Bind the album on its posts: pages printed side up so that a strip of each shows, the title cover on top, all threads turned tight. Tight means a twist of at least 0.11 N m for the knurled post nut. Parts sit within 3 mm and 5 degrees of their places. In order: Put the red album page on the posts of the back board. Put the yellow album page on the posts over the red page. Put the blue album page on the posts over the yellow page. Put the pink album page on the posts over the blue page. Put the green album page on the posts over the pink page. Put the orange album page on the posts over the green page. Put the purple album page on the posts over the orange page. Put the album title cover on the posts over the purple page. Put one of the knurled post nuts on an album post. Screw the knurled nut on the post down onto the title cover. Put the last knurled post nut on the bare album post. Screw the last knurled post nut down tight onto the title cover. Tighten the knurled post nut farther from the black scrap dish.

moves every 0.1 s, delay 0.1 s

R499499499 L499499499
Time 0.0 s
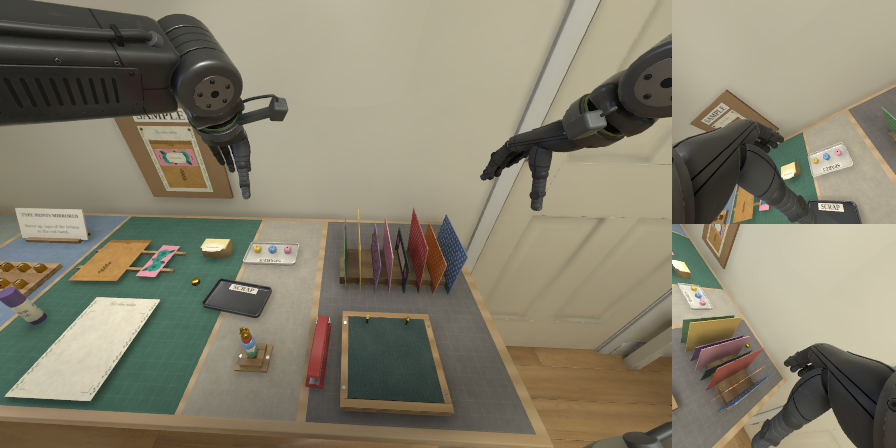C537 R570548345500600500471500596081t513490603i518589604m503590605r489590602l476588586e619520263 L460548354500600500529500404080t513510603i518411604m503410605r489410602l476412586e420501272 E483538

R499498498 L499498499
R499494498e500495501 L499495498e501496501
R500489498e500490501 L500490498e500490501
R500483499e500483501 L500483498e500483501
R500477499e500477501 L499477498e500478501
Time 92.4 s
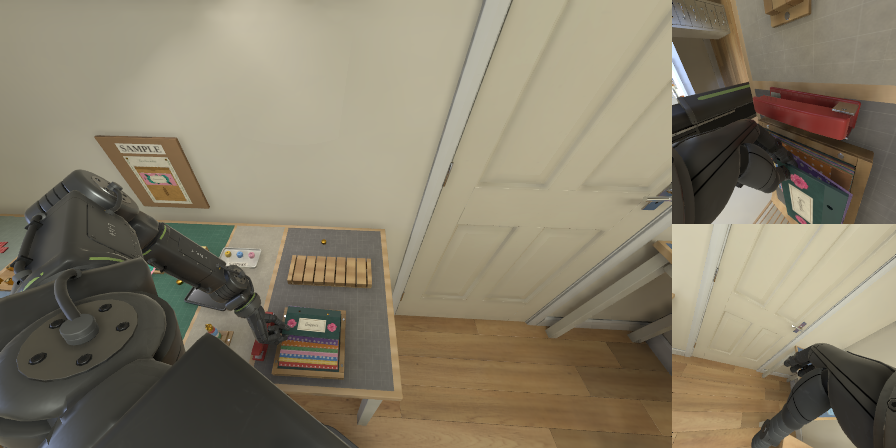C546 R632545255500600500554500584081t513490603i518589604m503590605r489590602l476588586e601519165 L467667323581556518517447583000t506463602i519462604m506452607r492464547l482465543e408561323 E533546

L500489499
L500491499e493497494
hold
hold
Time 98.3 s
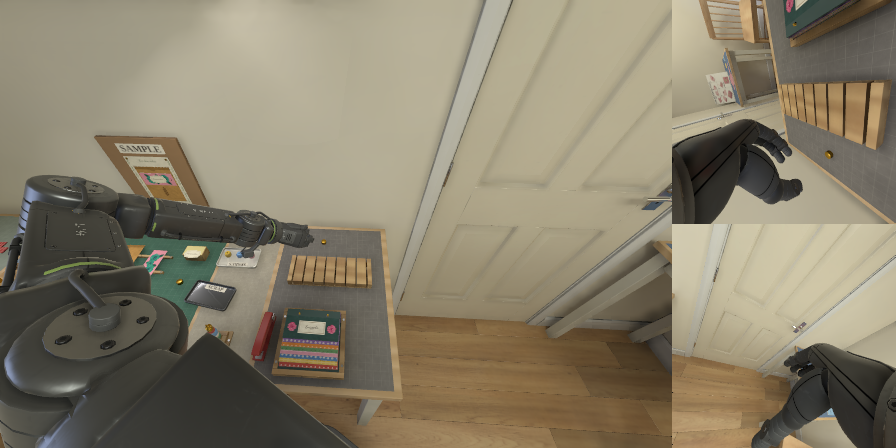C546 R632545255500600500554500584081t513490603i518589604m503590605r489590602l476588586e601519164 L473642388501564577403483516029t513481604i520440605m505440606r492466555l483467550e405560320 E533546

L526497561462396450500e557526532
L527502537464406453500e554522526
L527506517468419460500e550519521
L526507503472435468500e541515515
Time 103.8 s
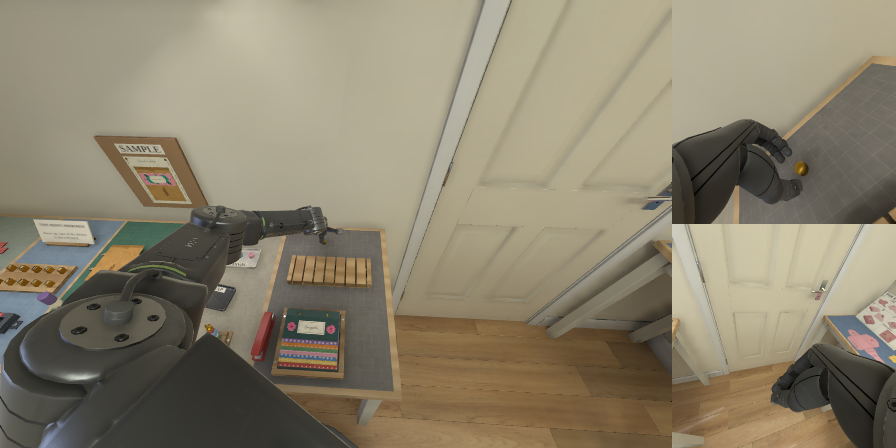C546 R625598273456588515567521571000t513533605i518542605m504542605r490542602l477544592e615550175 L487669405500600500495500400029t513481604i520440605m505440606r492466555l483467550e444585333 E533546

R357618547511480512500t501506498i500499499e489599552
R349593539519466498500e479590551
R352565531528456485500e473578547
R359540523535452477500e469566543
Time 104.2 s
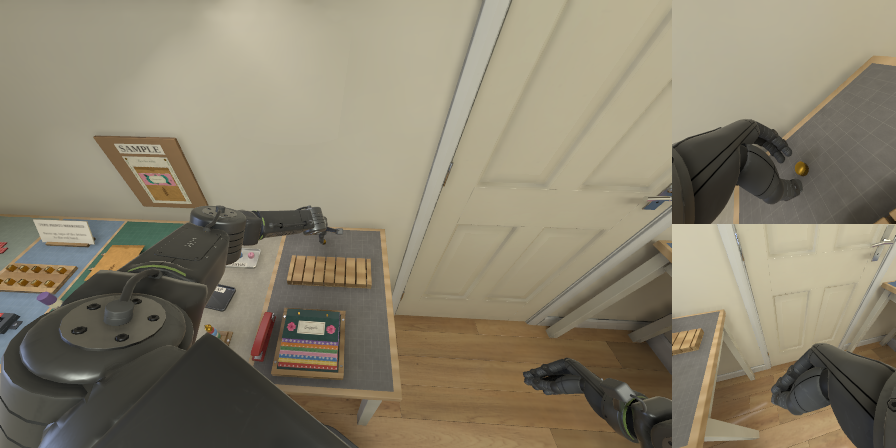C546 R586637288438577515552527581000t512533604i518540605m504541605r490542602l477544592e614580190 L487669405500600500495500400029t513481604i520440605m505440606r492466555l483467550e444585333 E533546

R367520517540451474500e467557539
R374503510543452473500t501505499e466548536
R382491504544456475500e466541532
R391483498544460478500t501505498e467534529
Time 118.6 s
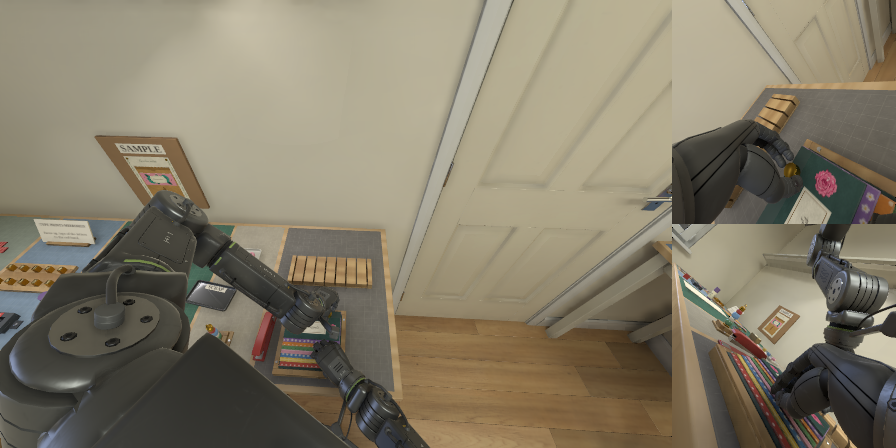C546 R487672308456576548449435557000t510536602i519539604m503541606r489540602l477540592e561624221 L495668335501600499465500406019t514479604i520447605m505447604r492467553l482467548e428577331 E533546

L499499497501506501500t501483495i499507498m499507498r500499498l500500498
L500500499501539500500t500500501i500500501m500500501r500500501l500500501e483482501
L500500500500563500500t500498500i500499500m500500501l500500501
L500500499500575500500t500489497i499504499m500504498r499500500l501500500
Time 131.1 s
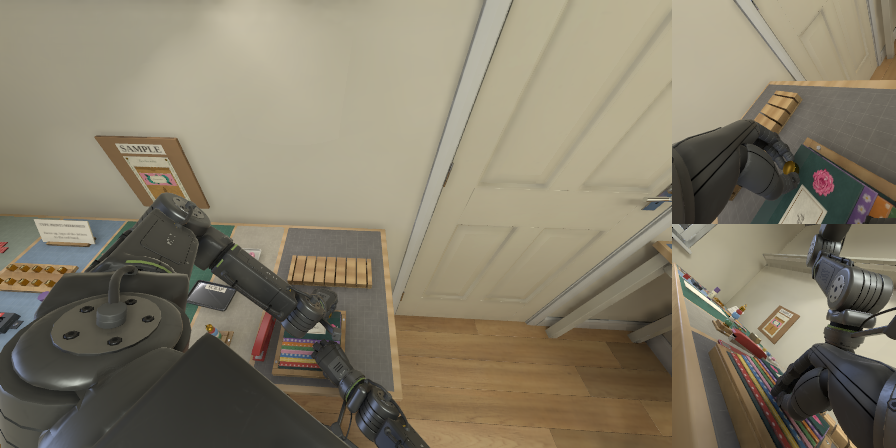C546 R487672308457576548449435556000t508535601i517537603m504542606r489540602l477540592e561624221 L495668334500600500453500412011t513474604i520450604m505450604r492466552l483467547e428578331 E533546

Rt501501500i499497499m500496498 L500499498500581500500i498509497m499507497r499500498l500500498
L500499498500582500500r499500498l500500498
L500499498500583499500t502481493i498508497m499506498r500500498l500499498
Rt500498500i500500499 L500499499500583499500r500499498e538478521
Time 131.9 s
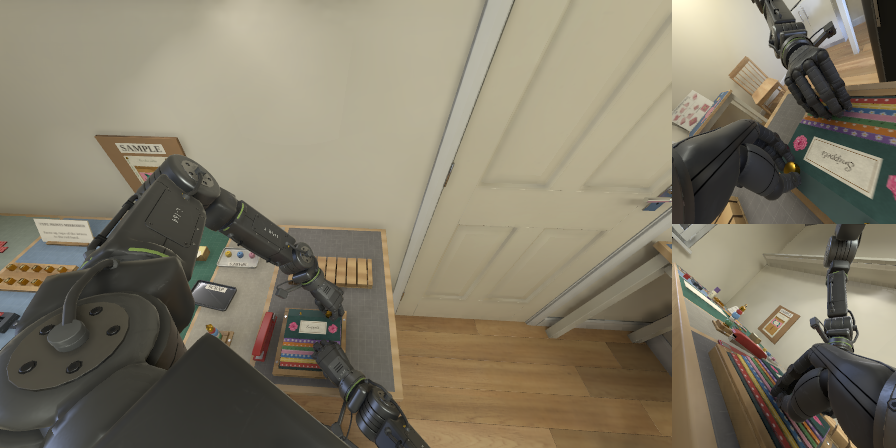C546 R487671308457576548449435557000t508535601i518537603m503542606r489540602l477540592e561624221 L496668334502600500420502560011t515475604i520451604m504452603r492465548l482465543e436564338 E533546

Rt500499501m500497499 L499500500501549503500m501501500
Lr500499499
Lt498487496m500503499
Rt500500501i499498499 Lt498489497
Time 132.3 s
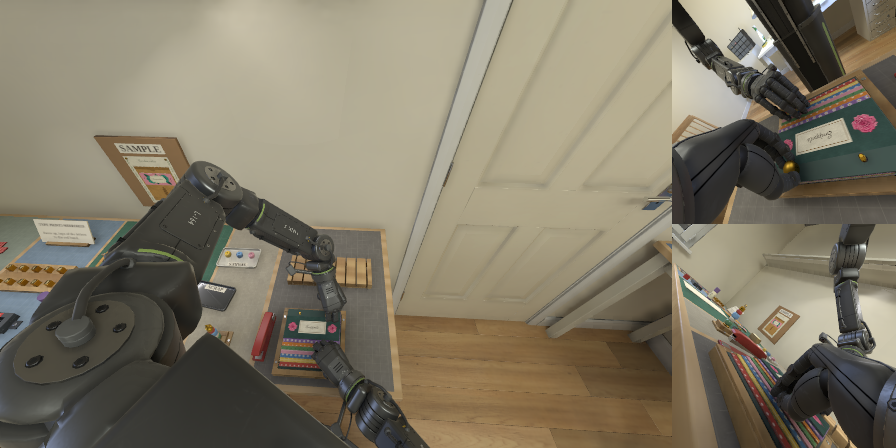C546 R487671308456576548449435556000t508535601i518537603m503542606r489540602l477540592e561624221 L494668334500600501460500592011t515474604i520449605m505449605r492464547l482465543e443568339 E533546

Rt501502500m500496498
Lt499490497i499506498
L500500499500489500500t500494498i499503499m500502499
Rt501498501i500499500 L500500499500467500500t500499500i500501500m500501500
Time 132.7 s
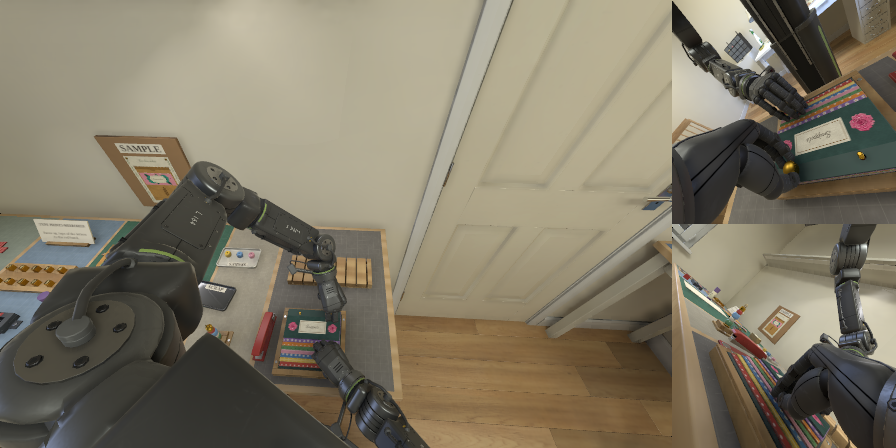C546 R487671308456576548449435556000t508536601i517536603m503543606r489540602l477540592e561624221 L495668334500600500462500592012t513474604i520449605m505449604r492464547l482465543e444568339 E533546

L500500499500444500500t500501500i500499500m500499500
L500499499500429499500t500501500i500498500m500498500
Rt501502500i500497499 L499499499500422499500t501502500i500497500m500497500
Rm501496498 L500498499500419499500i500497500
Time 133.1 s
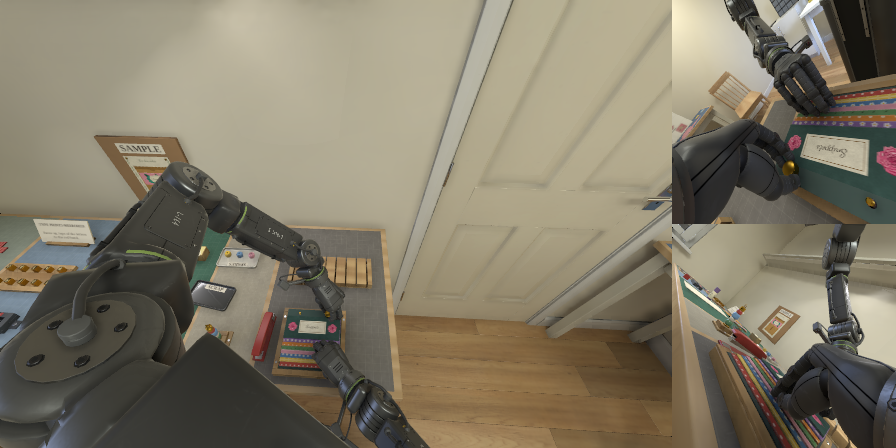C546 R487671308456576548449435556000t508536601i517537604m502542606r489540602l477540592e561624221 L495668334499600501419499559016t513476604i520448605m505448605r492464547l482465543e436567337 E533546

L501497499500418498500m500498500e483492495
Rt501498500i500500499 L501498499500417498500i500497500m500498500r500501502l500501502e481508490
L498499499500417500500t500499500i500498500e475528481
L495501499499418502500t500496499
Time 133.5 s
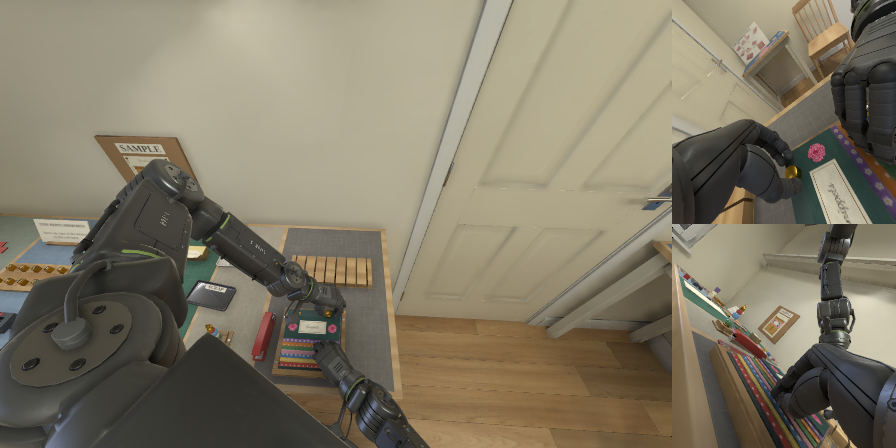C546 R487671308456576548449435556000t508536601i517536603m503542606r489540602l477540592e561624221 L496668334502600500403502476024t513481605i520444605m505445605r492464548l482466544e429564335 E533546

L494501499499418502500r500500501
Rt500499501 L495500498499418502500t501495499
L497499497500430501500t500499500i500505500m500504500r500501507l501501505
L498499497501453501500t500495499i500503499m500502499r500501506
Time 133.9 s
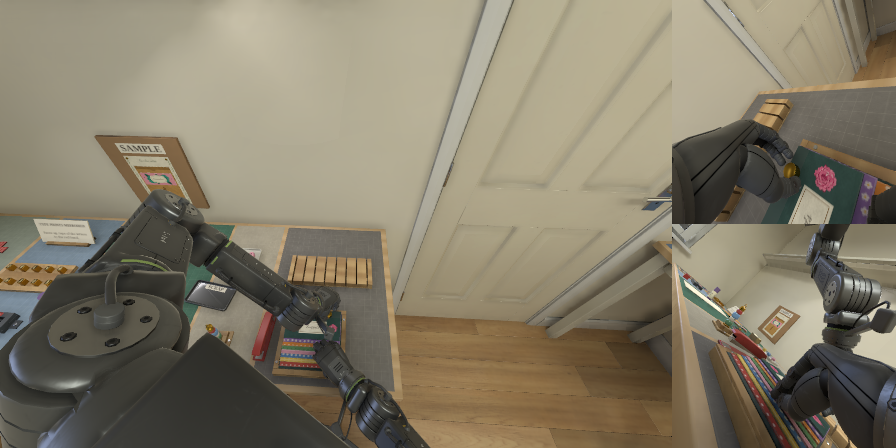C546 R487671308456576548449435556000t508535601i517535603m503542606r489540602l477540592e561624221 L495668335501600499456500410021t513478604i520444605m505444605r492465549l482466545e427576331 E533546

Rt501502500i500500499 L499499497501487501500t501488497i499506498m500505498r500501503l501500503e507507500
L500500498501523500500t502479494i499509497m499508497r500500498l500499498
L500500499501552500500t502479492i499509497m499509497l500500498e480474502
Rt500498500i500502500 L500500500500570500500t502480493i499509497r500500498l500500498
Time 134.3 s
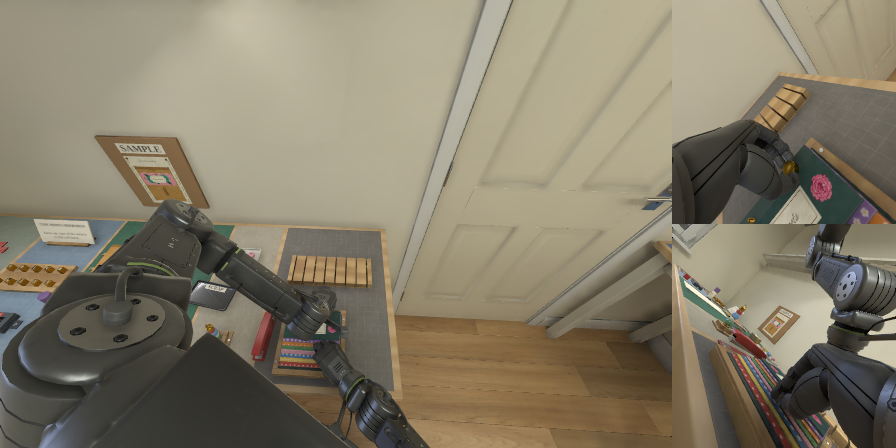C546 R487671308456576548449435556000t508536601i517534602m503543606r489540602l477540592e561624221 L495668334500600500469500405012t513473603i520449604m505449603r492466553l482466548e429581330 E533546

L500500499500578500500r500500498l500500498
L500500499500581500500r500500498e495467509
Rt501502500i500501500 L500500499500582499500t501480492r500500498l500499498
L500499499500583499500r500500498l500499498
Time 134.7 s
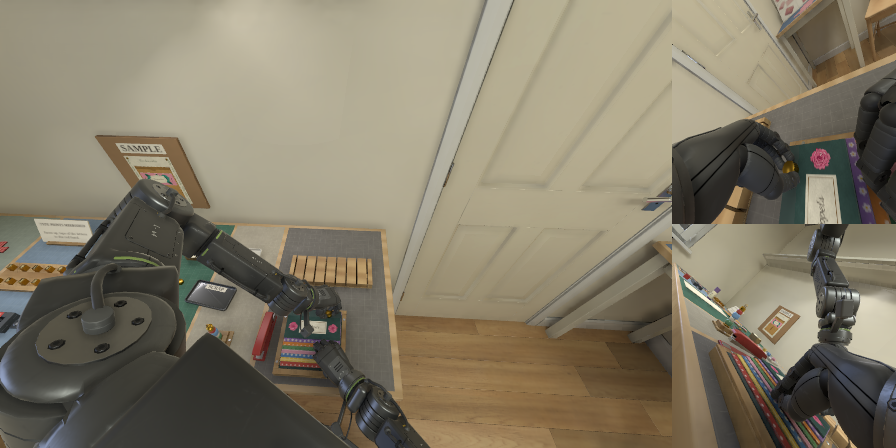C546 R487671308457576548449435556000t507535601i517534602m503542606r489540602l477540592e561624221 L495669334499600500410499456011t514473604i520450604m504450603r492466550l482466545e424571331 E533546

Rt500499501i501502501 L500499499500583499500e539477522
Rt501500500 L500498500500583499500e542490518
Rt501501499i500501500 L500498499500583500500t500479492r499499499l500499499e536506511
L500499500500583502500e535519506
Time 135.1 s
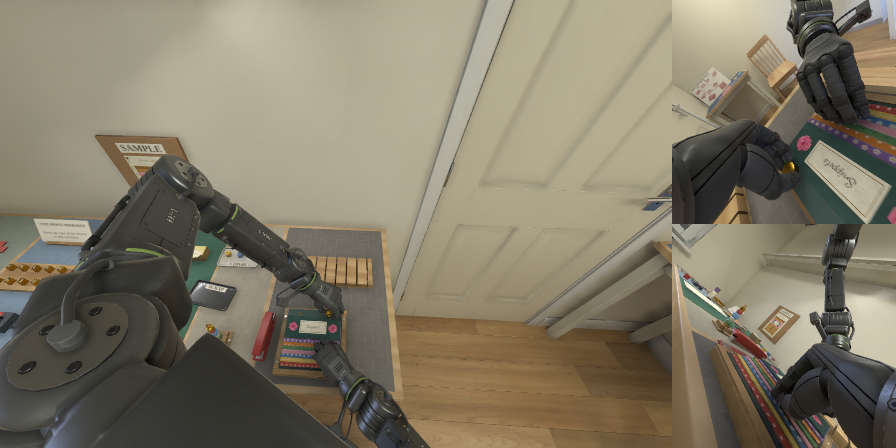C546 R487671308457576548449435557000t507535601i517536603m503542606r489540602l477540592e561624221 L495668334502600500409502541010t515474604i520451604m504451603r492466549l482465544e433564337 E533546

Rt500498501i500501500 L499499500501561502500t499488496i499503499m500502499r500500499
L499499500501515502500t499499500i500501500m500499500r501501501l500501500
L499499499500470502500t499501500i500499500
Rt500499500 L499499499500439501500t499502500m500499500
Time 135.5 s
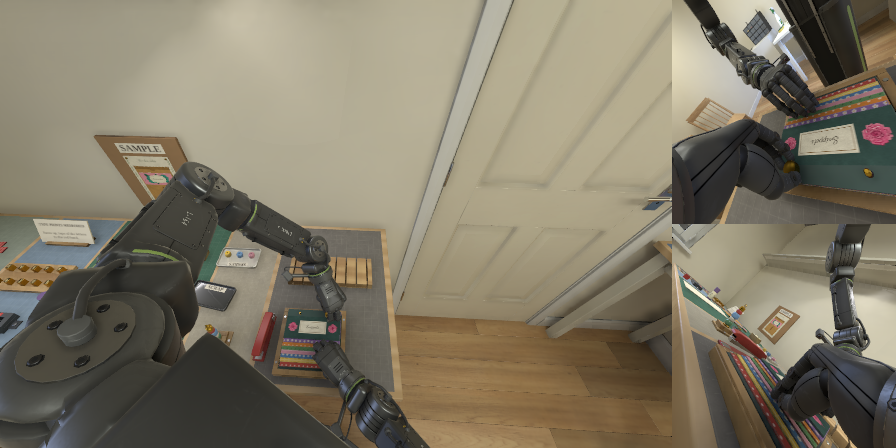C546 R487671308456576548449435556000t507535601i517534602m503542606r489540602l477540592e561624221 L495668334501600500442500581012t515475604i520449604m504450603r492466548l482465543e440568338 E533546

Rt500501499i500501500 L499499499500426500500t500502500i500499500m500498500
L500499499500421499500i500499500
Rt500499501i500502501 L501498500500419498500e489490498
L501498500500418498500m500499500l500500501e487505493
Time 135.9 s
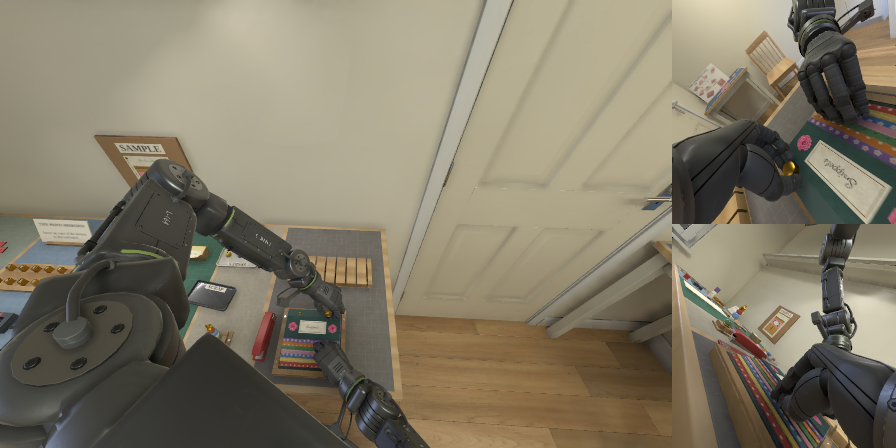C546 R487671308456576548449435556000t507535601i517533602m503542606r489540602l477540592e561624221 L495668334500600500402500519016t515477604i520448604m504448604r493466549l482466543e431565336 E533546

L498499499500418499500e480525484
Rt501501500i500500499 L496500499499418501500t500497499e484538481
Ri500499499 L494501498499418502500t500495499e498542485
L495500498499418502500t500495499e516543491
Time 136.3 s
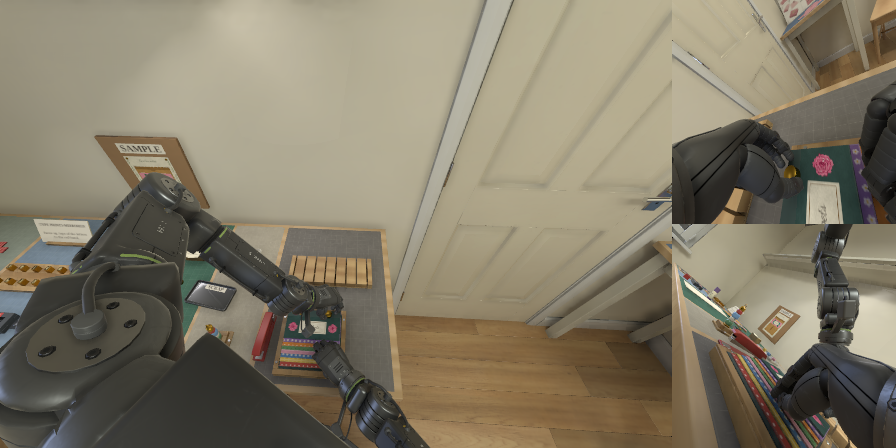C546 R487672308457576548449435556000t507535601i517535603m503543606r489540602l477540592e561624221 L496668335502600500423502437019t514480604i520448604m504447604r493466549l481466544e426569333 E533546

Rt501498501i500501501 L497500497500430502500t498499500i500501501m501501502r499500506l501502506e523536496
L498499497500453501500t499495499i499499500m501499501
L499499497501487501500t500487497i499503499m501503499r499499503l501501503
Rt500499500i500499499 L500500498501524500500t502478493i498509497m500509496r500499498l500499498
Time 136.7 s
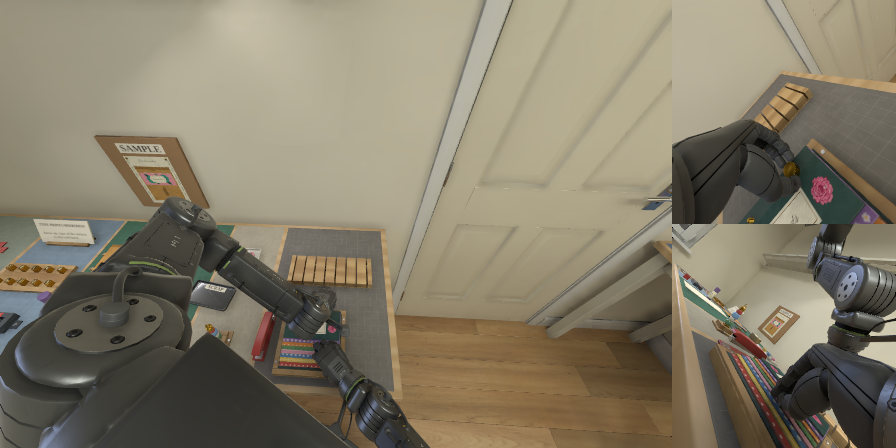C546 R487671308456576548449435556000t507536601i517536603m503542606r489540602l477540592e561624221 L494668334501600500480500402016t513477604i520448605m505447605r492467554l482468549e430580331 E533546

Rt501501500i500498499 L500500499501552500500t502478492i499510497l501500498e480476501
L500500499500570500500l501500498
Rt500498501i500501500 L500500499500578501500i499509497m500507497r500500498l500500498
L500500499500582500500t501479492r500500498l500500498
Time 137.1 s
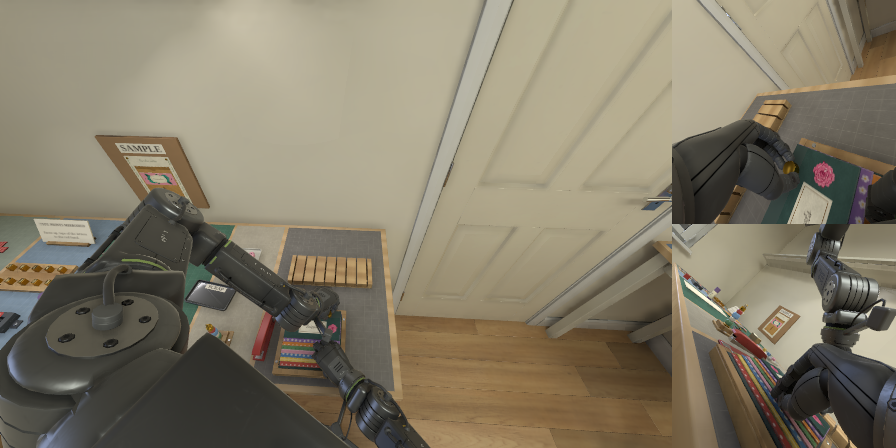C546 R487671308457576548449435556000t507536601i517535603m503542606r489540602l477540592e561624221 L495668334500600500436500423011t513474604i520450604m505450604r492466552l483467547e426576331 E533546

L500500499500583500500r500500498l500500498
Rt501501500i500499500 L500499499500583499500
L500499499500583499500t501481493i498507498r500500498l500499498e541480522
L500498499500583499500e542491518
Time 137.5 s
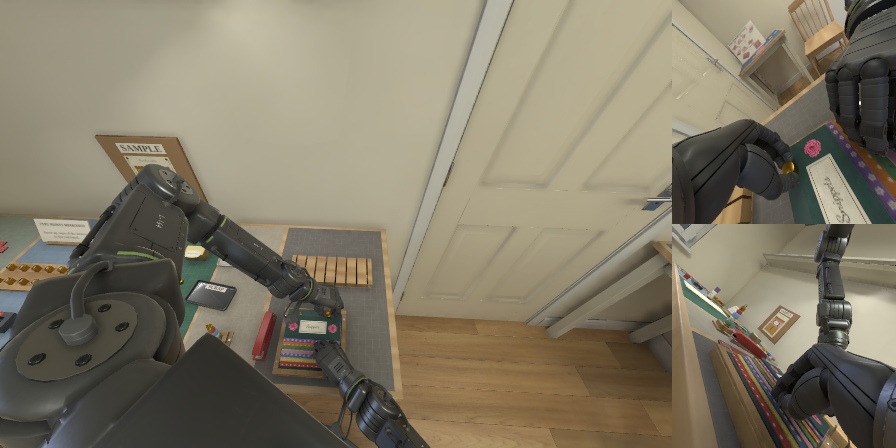C546 R487671308457576548449435556000t507536601i517536603m503542606r489540602l477540592e561624221 L495669334500600500400500499011t513474604i520451604m505450604r492466550l482467545e427566334 E533546

Rt500498501i499500500 L500498499500583500500t501482493i499506498m500505498r500499498e537506511
Ri500501500 L499499499500583501500t501482494i499505498m500503499l500499499e533520505
Rm500497499 L498500500501572502500t500483494m500502499e529523502
Rt501501499i500498499m501496498 L498500500501549502500t499484495i499504499m500501500r499499499
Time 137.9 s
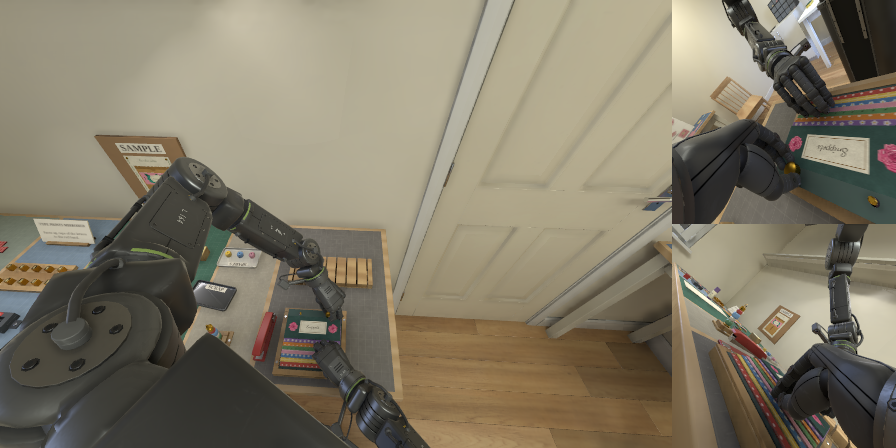C546 R487671308457576548449435557000t507536601i517536603m503542606r489540602l477540592e561624221 L495668334502600500435502576011t514475604i519450604m505451603r492465548l482466543e438566338 E533546

Ri500498499
Rt500498500i500499500m501497498 Lt499484495i499507498m500504499
Ri500501500 L500499499500504501500t499485495m500505498r500499500
Lt499486495m500505498
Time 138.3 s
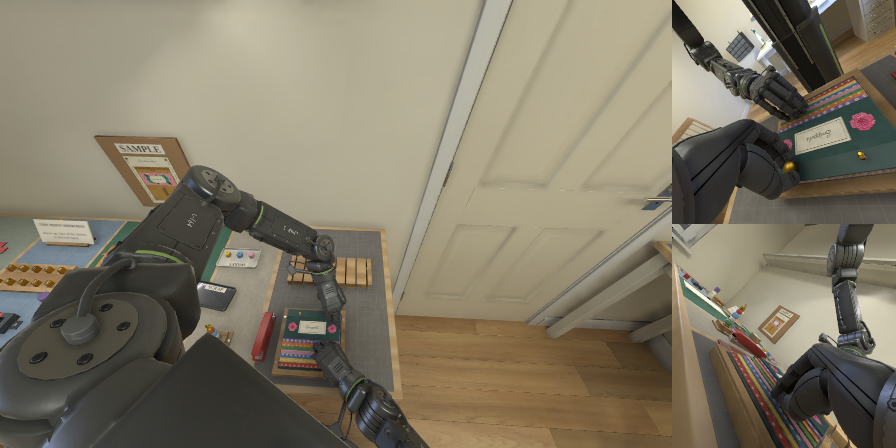C546 R487672308456576548449435556000t507535601i517536603m504543606r489540602l477540592e561624221 L494668334501600500461500592011t514473604i520449605m505449605r491464547l482465543e442570339 E533546

L500500499t499487496i499507498m500504498
Lt499488496i499506498
L500500499500489500500t499493498i500504499m500502499
L500500499500467500500t500499500i500501500m500501500
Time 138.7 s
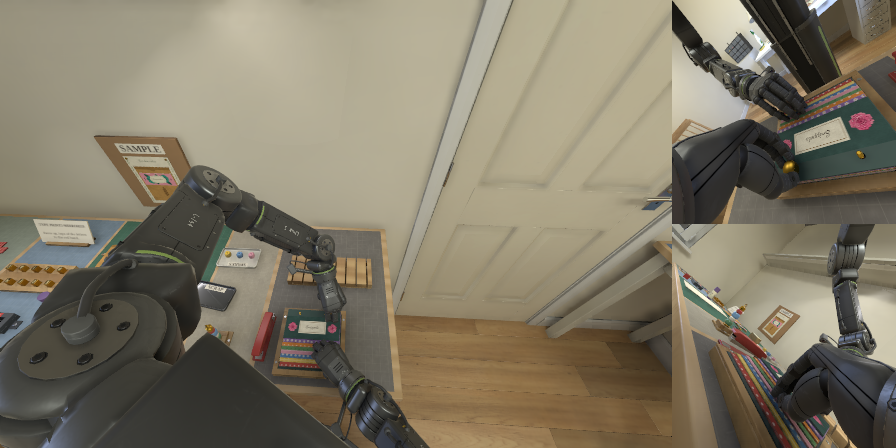C546 R487672308457576548449435556000t507535601i517536603m504543606r489540602l477540592e561624221 L494668334500600500462500592012t513473604i520449605m505449604r492464547l482465543e443570339 E533546

L500499499500444500500t500501500i500499500m500499500
L500499499500429500500t501501500i499498500m500499500
L500499499500422500500t501502500i499497500m500498500
L501498499500419499500m500498500
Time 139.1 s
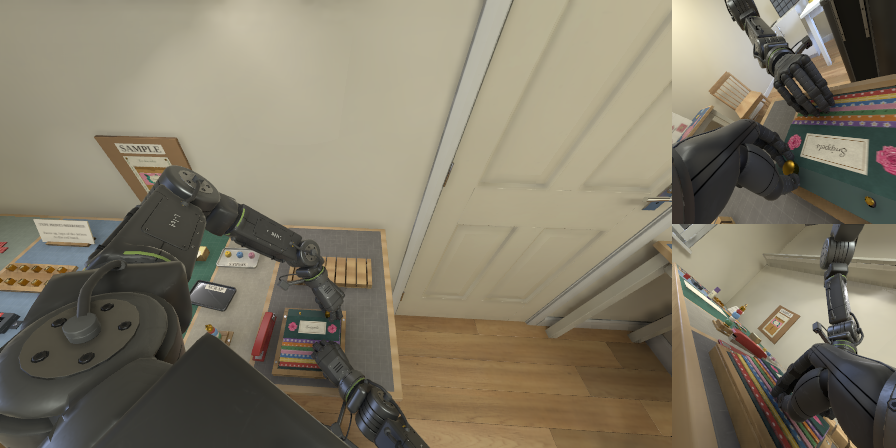C546 R487672308457576548449435556000t507535601i517536603m504543606r489540602l477540592e561624221 L495669334499600500419499558015t513475604i520447605m505447605r492464547l482465543e434568337 E533546

L502497499500418498500e492487500
L501497499500418498500e489502495
L498499499500418500500e481524485
L494501498500418502500t502495499
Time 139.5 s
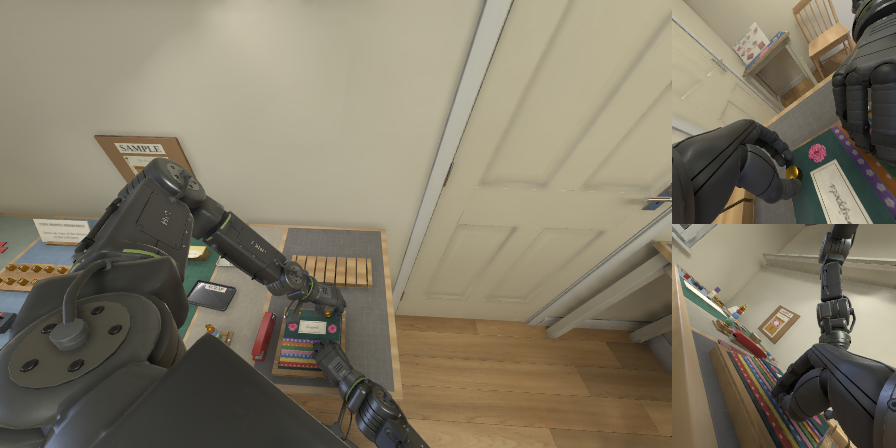C546 R487671308457576548449435556000t507535601i517536603m504543606r489540602l477540592e561624221 L496668334502600500403502476023t512482605i519445605m505446605r492464547l482465543e429564336 E533546

L493501498499418503500t502493498
L495501498499418502500e518540493
L497500497500430501500t500498500i501500500r500503508l500502507e525535497
L498499497501453501500t500494499i500503499m500502499r500502508
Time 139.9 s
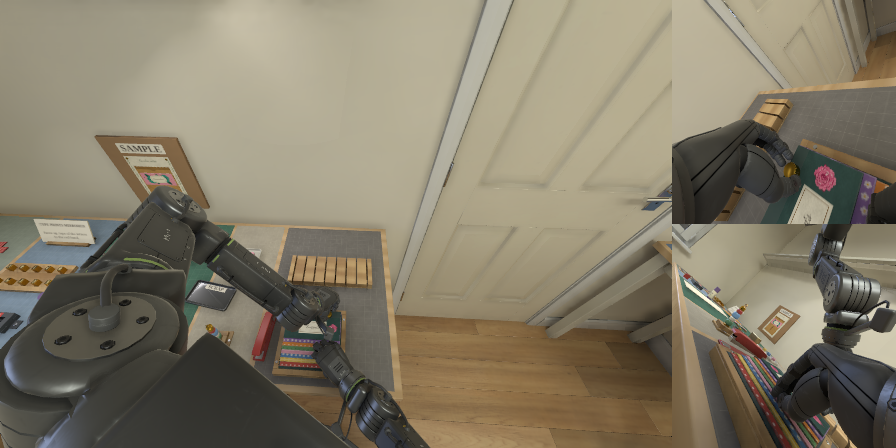C546 R487672308457576548449435556000t507535601i517536603m504543606r489540602l477540592e561624221 L495668335501600499456499410019t513477604i519445605m505446605r492464547l482465543e428575332 E533546

L500499497501487501500t500487497i500507498m500506498r500501504l500501504
L500499498501524501500t501480493i499511496m499509496r500499498l501499499
L500500499501552500500t502480493m499508497r500500498e478476500
L500500500500570500500t502480493i498509497m500508497r500500498l501499498
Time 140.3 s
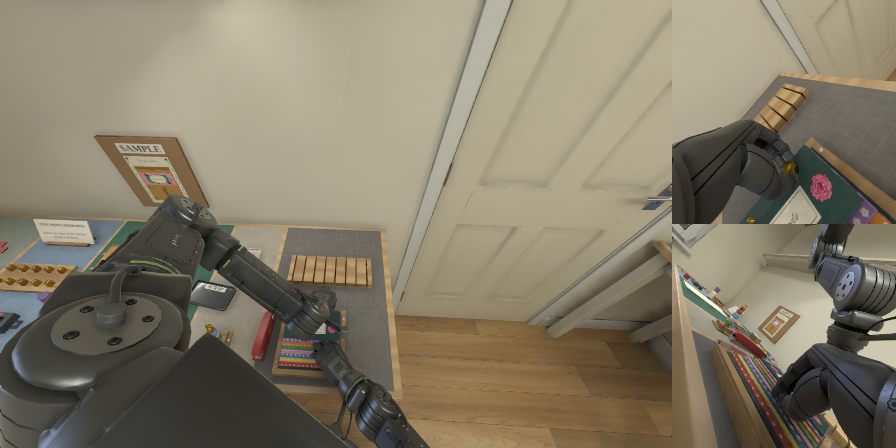C546 R487671308457576548449435556000t507535601i517536603m504543606r489540602l477540592e561624221 L494668334500600500468500405011t513473603i520449604m505449603r492465552l482467547e431579331 E533546

Rt501499501 L500500499500578500500r500500498l500500498
L500500499500581500500
L500499499500582499500r500500498l500500498
Rt501502500i500498500m500496498 L500499499500583499500t501481493i499507498m500506498r500500498
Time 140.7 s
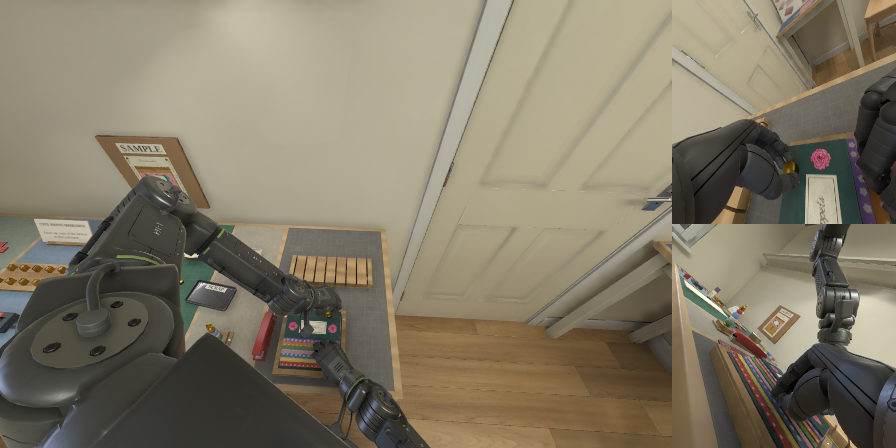C546 R487672308457576548449435556000t507535601i517536603m504543606r489540602l477540592e561624221 L495669334500600500410499457011t513474604i519450604m505450603r492466550l482466545e425570332 E533546

L500499499500583499500e537481520
Rt500499501i500499500m500496499 L500499499500583499500t501482493i500506498m499505498r500499498l500499499e538494516
Rt500498501 L500499499500583500500t501483494i500505498m499504498l500499499e535510510
Rm500497499 L499499499501583502500t500484495i500504499m500503499e534519506
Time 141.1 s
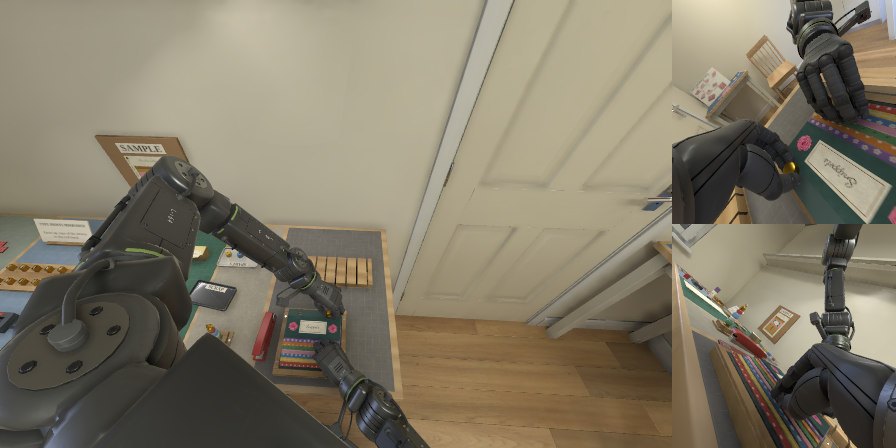C546 R487671308457576548449435556000t507536601i517535603m503542606r489540602l477540592e561624221 L495668334502600500409502541012t514475604i519450604m505451603r492465548l482466544e433564337 E533546

Ri500501500 L498500500501560502500t500491498i499502500m500501500
Rt501501499i500499499m500496498 L499499500500515502500t500499500i499500500m501500500r500501501l500501501
L499499500500470502500t499501500i499500500m500499500
L499499499500439501500t499502500i500499500m500498500
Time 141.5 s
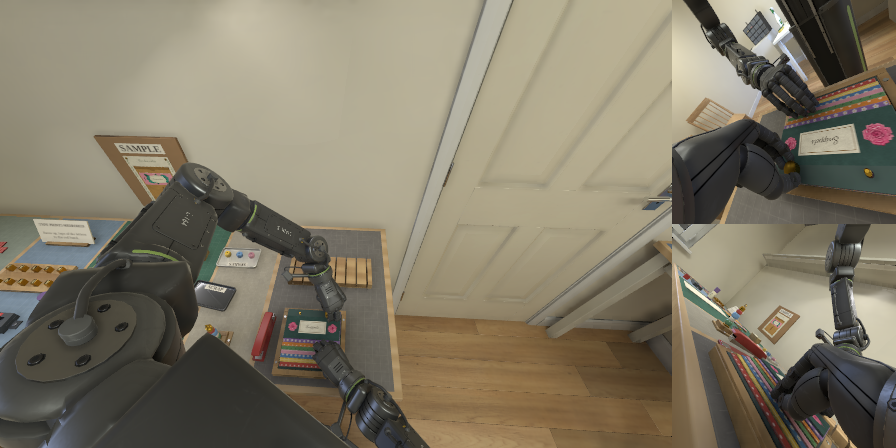C546 R487671308456576548449435556000t507535601i517534602m503543606r489540602l477540592e560624221 L495668334501600500442500581013t514475604i519449605m505450604r492465548l482466544e439568338 E533546

Rt501498501i500503501m501497498 L499500499500425500500t499502500i500499500m500498500
L500499499500420499500
Rm501497498 L501498499500419498500e489489498
Rt501502500i500501500m500496498 L501497500500418498500i500499500m500498500r500500501e487505493
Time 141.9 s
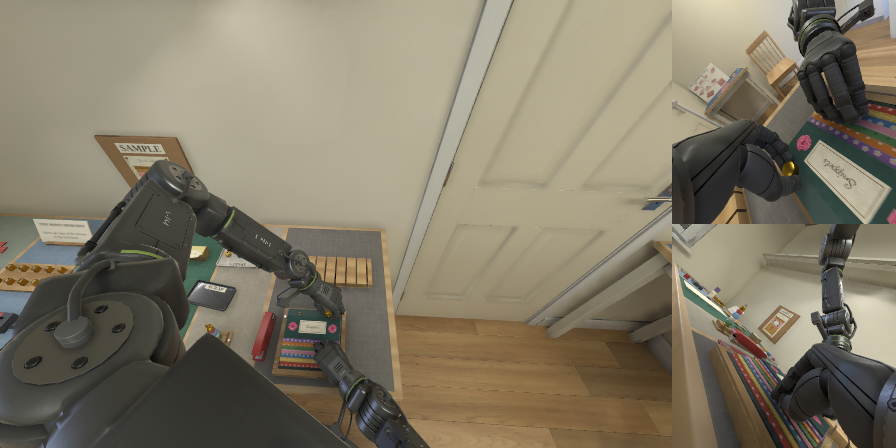C546 R487671308457576548449435556000t507535601i517534602m504542606r489540602l477540592e561624221 L495669334500600500402500519017t513478604i519448605m505448604r492466548l482466544e431565336 E533546

L498499500500418500500e480525484
L495501499499418502500m500499500
L494501498499418502500t502495499
Rt501498501i500503501 L495500498499418502500t502495499
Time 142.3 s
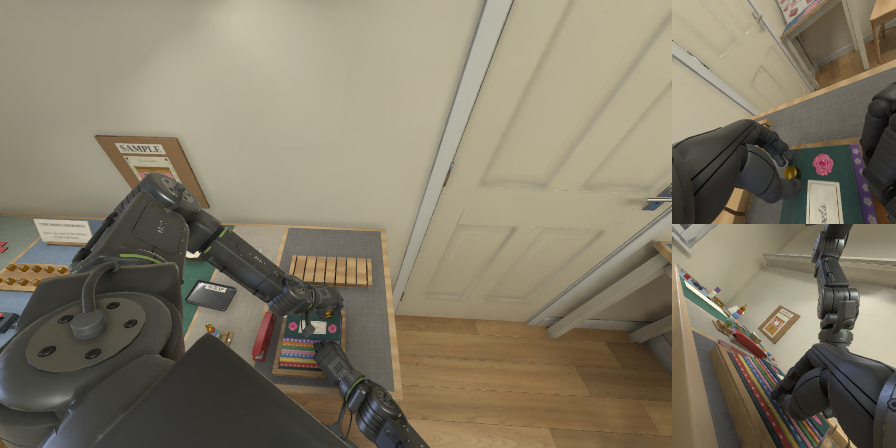C546 R487672308457576548449435556000t507535601i517533602m503542606r489540602l477540592e561624221 L496668335501600500423501437021t512480605i519447605m505446604r492466549l482466544e426569333 E533546

L497500497500430501500t500498500i501501500m500502501r500500506l501501506
Rt501499501i500502501 L498499497501453501500t500494499i500501500m500500501l501501505
Rt501501499i500501500 L499499497501487501500t501486497i500505499m500503499r500500503l501500503
L500500498501523501500t502478493i499510497m499508497r500500498l500499498e490489501
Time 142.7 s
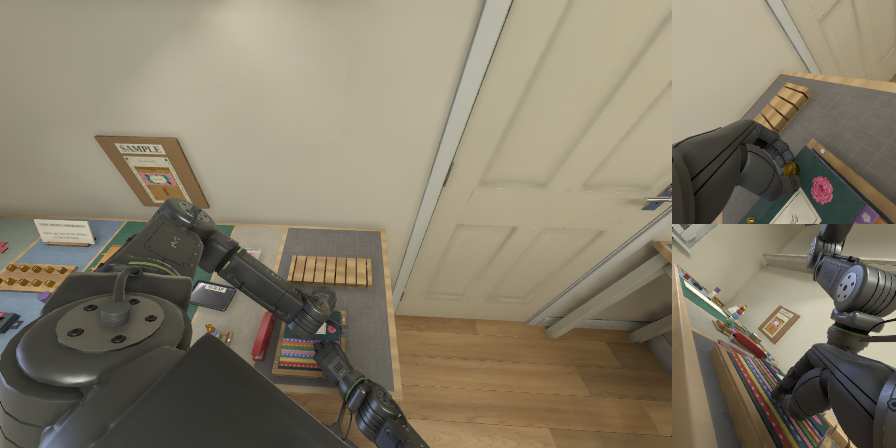C546 R487672308456576548449435556000t507535601i517534602m503542606r489540602l477540592e561624221 L494668334501600500480500402017t513476604i520447605m505447605r492466554l482467549e430580331 E533546

Rt501501500 L501500499500552500500t502478492i499510496m499509496
Rt501498501i501503501m501497499 L500500499500570500500t502479492i498511496e475467502
R500501499 L500500499500578500500r500500498l500500498
Rt501500501i500502501m501496499 L500500499501582500500t501480492i498509497m501506498r500500498
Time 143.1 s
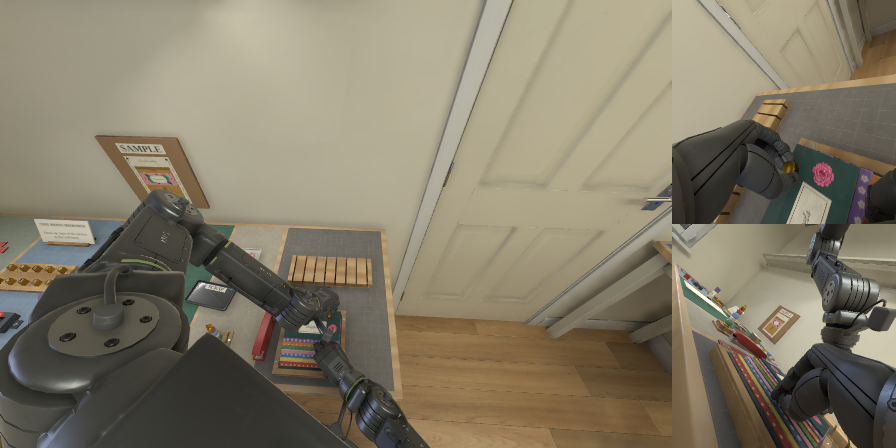C546 R487672308457576548449435556000t507535601i517533602m503542606r489540602l477540592e561624221 L495669334500600500436500423011t513473604i520450604m504450603r492466552l482466546e426576331 E533546

Rt501502500i500501500m500496498 L500499499500583499500t501481493i499508497m501505498r500500498l500499498
Ri500501500 L500499499500583499500t500483494i499507498m501504499r500500498l500499498
L500499499500583499500t500485495i499506498m500503499r500500498e540478522
Rt501498500i500503501 L500498500500583499500t499487496i499504499l500499498e542490518
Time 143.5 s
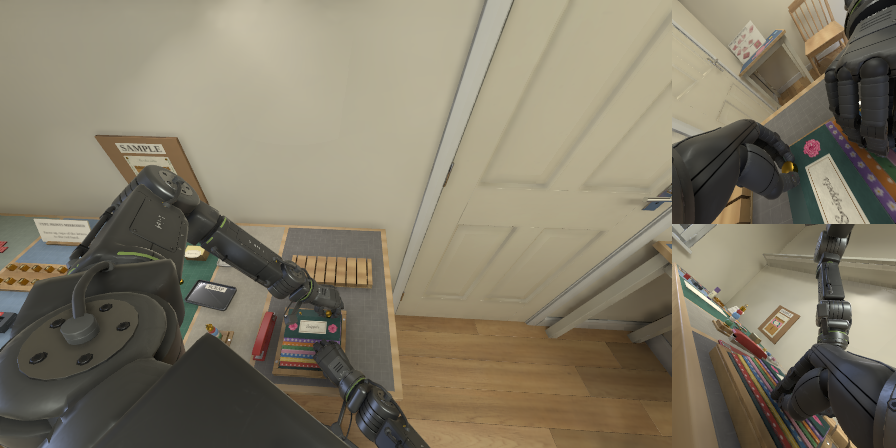C546 R487671308457576548449435556000t507535601i517533602m503542606r489540602l477540592e561624221 L495669334500600500400500499011t514474604i520451604m505450604r492466549l482466544e427566334 E533546

L500497500500583500500t498489497i500502500m500502500r499499499e538505512
L499498500500583502500t497490497i500501500m500501500e534516506
Rt501499501m500497499 L498499501501572502500t495491497i500501500m500499500e530521503
Rt501499501 L499499501501549502500t494493498i500499500m500498501r500499499
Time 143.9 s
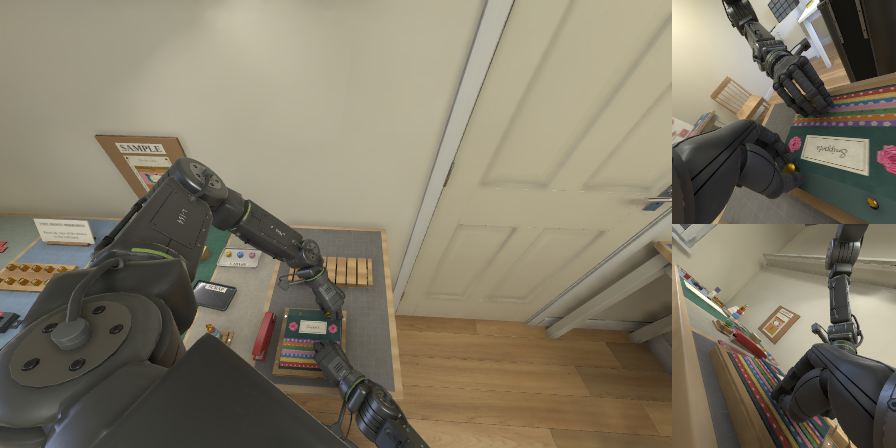C546 R487671308457576548449435556000t507535600i517533602m503542606r489540602l477540592e561624221 L495668333502600500435501576012t516475604i520451605m505450604r491465548l482465543e438566338 E533546

Lt494495498r500499500l500501501
Rt501502500i500501500m501496498 L500499500t496493498i499502499m500501500
Rt501498501i501503501m501496498 L500499499500504501500t497492498i499504499m500502499
L500499499t500490497i499505498m500503498
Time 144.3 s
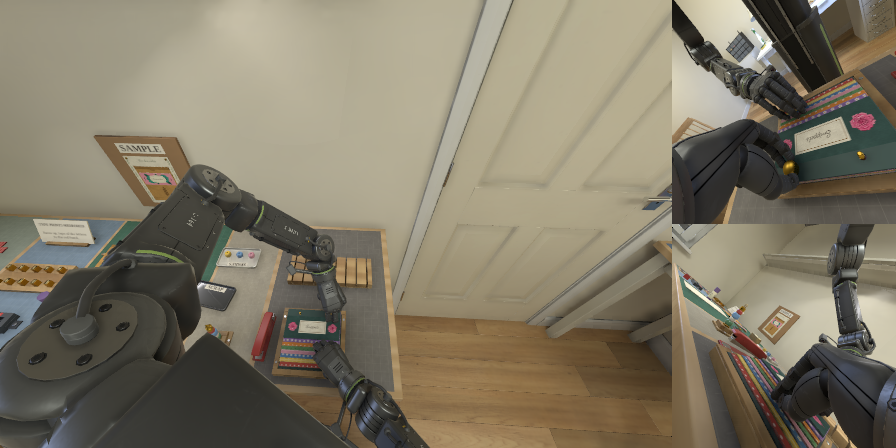C546 R487671308456576548449435556000t507535601i516533602m503543606r489540602l477540592e561624221 L495668334501600500461500592013t512474604i520448605m505448605r491464548l481466543e443569339 E533546

Rt501498501 Li499506498r500499499l501499500
Rt501501500i500501501 Lt501489497m500504498
L500499499500490500500t500494498i500503499m500502499
L500499499500467500500t500499500i500501500m500500501r500501500l500501500
Rt501498501i500502501 L500499498500444500500t500501500i500499500m500499500l500501500
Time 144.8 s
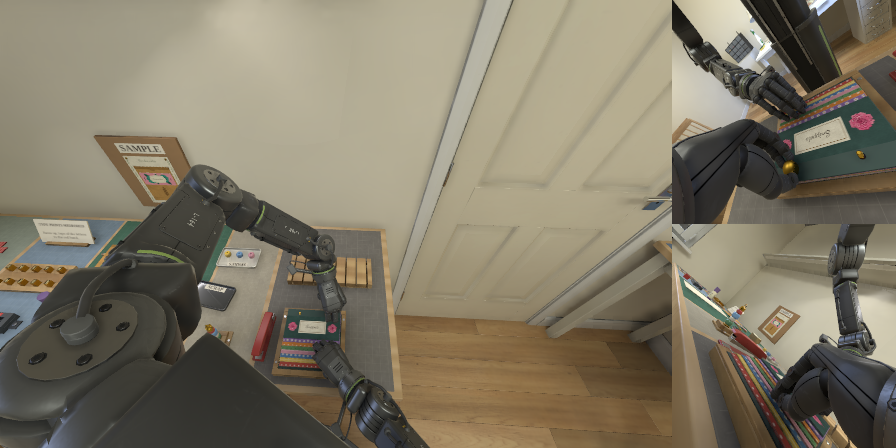C546 R487671308456576548449435556000t507535601i517534602m503543606r489540602l477540592e561624221 L494668334500600500460500592012t512473604i520448605m505448604r491464547l482465543e443569339 E533546

Rm500496498 L500499499500428500500t500502500i500498500m500498500
L500499499500422500500t500502500i500497500m500497500
Rt501500500 L501498499500419499500
Rt501501500i500499500 L501497499500418498500e492486500
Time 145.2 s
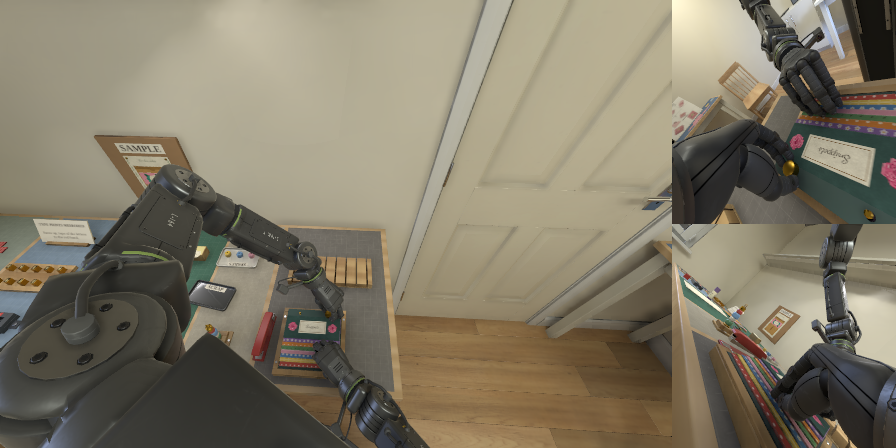C546 R487671308457576548449435556000t507535601i517535603m503543606r489540602l477540592e561624221 L495669334499600500413499549017t511476604i520447605m505446605r492465548l482466543e432567336 E533546

L500497499500418498500t501500500i500499500r500500501l500501501e488503494
Rt501498501i500501500 L497499499500418500500e481524485
L495501499500418502500r500500501
L494501498499418503500t503494499r500500501l500500501
